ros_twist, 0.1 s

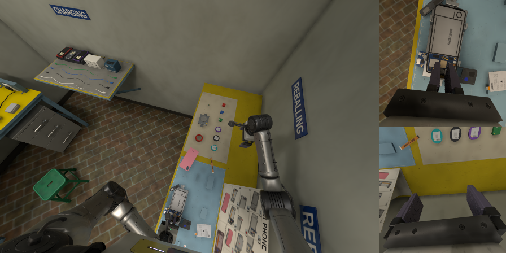R 537 -224 1140, 1 1 -100, 100 3 1, 94. L 44 75 925, 53 -3 -85, -6 -100 0, 13. Base. Camera 221 14 1799, 43 10 -90, 22 -98 0

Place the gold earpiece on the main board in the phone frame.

right_twist: {linear: {x: 0.000, y: 0.000, z: 0.000}, angular: {x: 0.00, y: 0.00, z: 0.00}}
right_gripper: {position: 0.094}
left_twist: {linear: {x: 0.019, y: -0.001, z: -0.039}, angular: {x: 0.00, y: 0.00, z: 0.00}}
left_gripper: {position: 0.012}
cmd_vel: {linear: {x: 0.000, y: 0.000}, angular: {z: 0.00}}
